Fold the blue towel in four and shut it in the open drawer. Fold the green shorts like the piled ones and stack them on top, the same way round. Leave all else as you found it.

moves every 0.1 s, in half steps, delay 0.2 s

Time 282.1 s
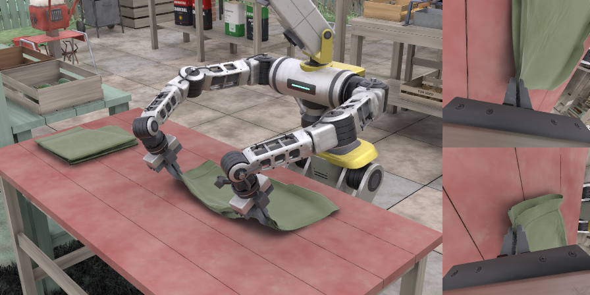C524 R463696633536588530566453558005e474635680 L525696562536588531566453558004e571636572

R491514492502500499500 L491512492502502499500
R492512493500500497510 L492512493502500499510
R495506497499500498507 L495506497499500498508
R499498498500500500516 L497498497499500498520
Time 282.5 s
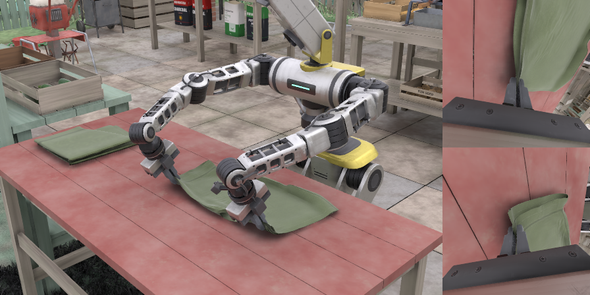C524 R461699631537588531566452558008e478639674 L523699560537588531566452558004e566639575

R497494500 L499494498500500500500
R497496497500500500512 L499496498500500500532
R499496498 L499496498
hold
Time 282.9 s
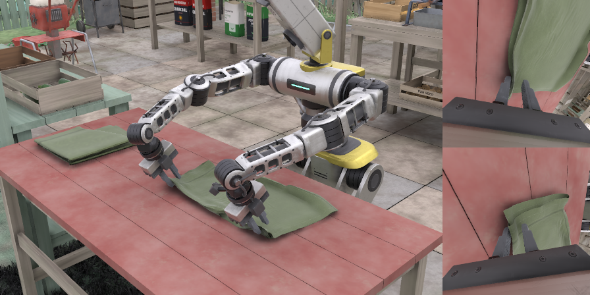C524 R460699631537588531566452558036e479639673 L523699559537588531566452558036e565639576

R499498498 L499498498
R497498497501500502503 L496498498498500501504
R491498492495500507500 L489498493495500507500
R483496485489500512504 L483496485490500513503
